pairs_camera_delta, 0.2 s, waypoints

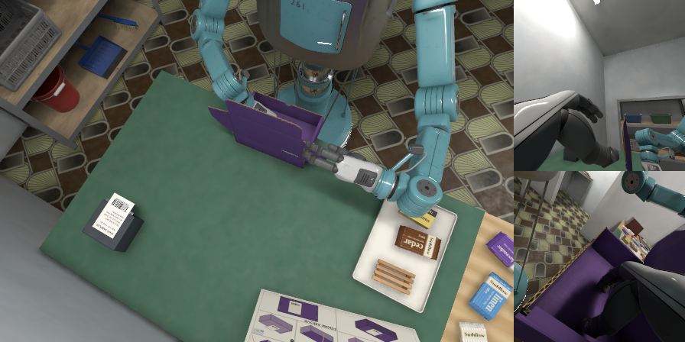R 33 -139 1073, 8 31 95, 86 45 -22, 61, tips 15 10 124, 21 86 125, 4 86 125. L 145 -52 731, -55 -49 67, 78 -4 62, 60, tips 15 -9 124, 21 -84 126, 4 -84 125. Base. Camera 1847, -8 -31 -95

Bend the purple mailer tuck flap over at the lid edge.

R: position x=-2 y=+2 z=+14 rotation rx=+0.6 ry=+0.2 rz=-0.1 grip=+2 thumb thumb_x=+0 thumb_y=-2 thumb_z=+0 index index_x=+0 index_y=+0 index_z=+0 middle middle_x=+0 middle_y=-1 middle_z=+0 | L: position x=-16 y=-10 z=+17 rotation rx=-0.6 ry=+0.2 rz=+0.1 grip=+1 thumb thumb_x=+0 thumb_y=+0 thumb_z=+0 index index_x=+0 index_y=+0 index_z=+0 middle middle_x=+0 middle_y=+0 middle_z=+0 | base forward=+0 left=+0 turn_left=+0.0
